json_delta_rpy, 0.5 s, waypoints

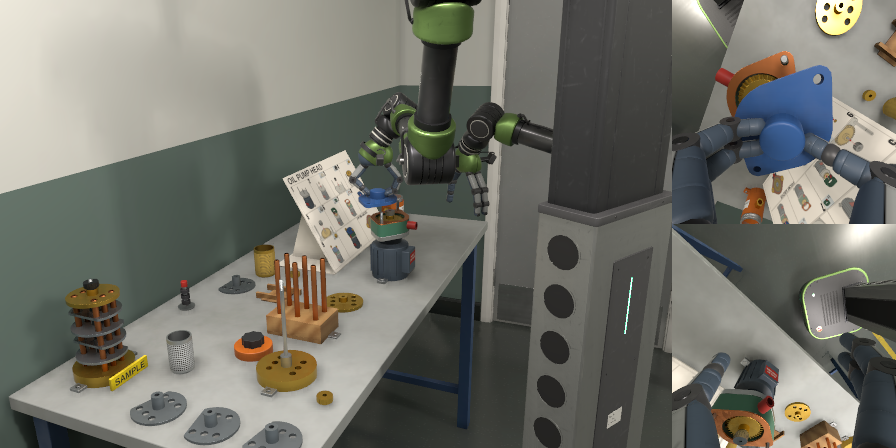R 368 -143 202, 1 0 -100, -98 18 0, 120, tips 0 -69 145, 12 68 147, -12 68 146. L 524 29 220, -1 -2 -100, 57 82 -2, 33, tips 0 25 129, 12 -26 131, -12 -25 130. Base. Camera -717 1000 646, 79 -53 -30, -57 -82 -3

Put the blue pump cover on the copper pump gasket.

{"right": {"position": {"x": -0.3, "y": -0.1, "z": 0.0}, "thumb": {"thumb_x": 0.0, "thumb_y": 0.1, "thumb_z": 0.1}, "index": {"index_x": 0.0, "index_y": -0.3, "index_z": 0.1}}, "left": {"position": {"x": -14.6, "y": -9.0, "z": 0.2}, "rotation": {"roll": 0.0, "pitch": 0.1, "yaw": 0.8}, "grip": 0.14, "thumb": {"thumb_x": 0.0, "thumb_y": -16.7, "thumb_z": -8.8}, "index": {"index_x": 0.0, "index_y": 14.8, "index_z": -6.2}, "middle": {"middle_x": 0.0, "middle_y": 13.8, "middle_z": -6.1}}, "base": {"forward": -0.1, "left": 0.0, "turn_left": 0.0}}
